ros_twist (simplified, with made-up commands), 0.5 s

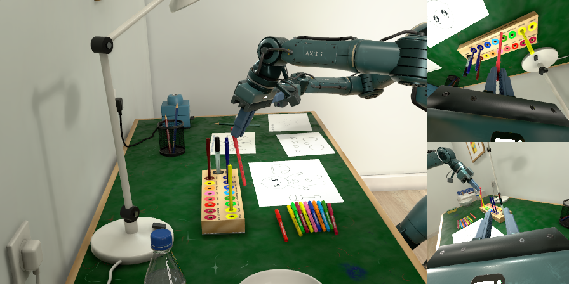R 539 -164 178, 54 84 0, 84 -54 -1, 26. L 624 199 199, 41 -12 -90, 52 84 13, 8. Base. Camera 624 1404 594, 5 -94 -33, -100 -3 -4

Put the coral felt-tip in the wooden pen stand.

right_twist: {linear: {x: 0.000, y: 0.000, z: 0.000}, angular: {x: 0.00, y: 0.00, z: 0.00}}
right_gripper: {position: 0.026}
left_twist: {linear: {x: 0.099, y: 0.058, z: -0.015}, angular: {x: -0.40, y: -0.30, z: 0.27}}
left_gripper: {position: 0.000}
cmd_vel: {linear: {x: 0.000, y: 0.000}, angular: {z: 0.000}}
